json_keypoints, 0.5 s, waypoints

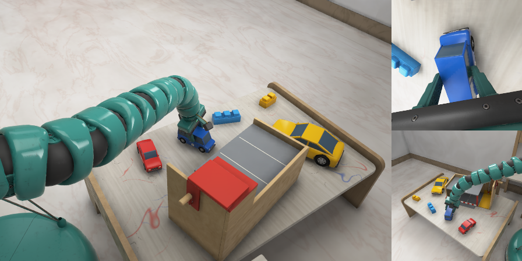R 745 150 310, 31 15 -94, -85 -40 -34, 54. Camera 245 -577 1127, 42 61 -68, 84 -54 3
{"arm": {"points": [707.7, 132.2, 422.4, 776.0, 164.9, 322.3, 713.3, 135.3, 297.0]}}

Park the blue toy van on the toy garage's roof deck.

{"arm": {"points": [708.0, 131.4, 445.0, 770.3, 161.4, 342.5, 719.5, 137.3, 322.0]}}
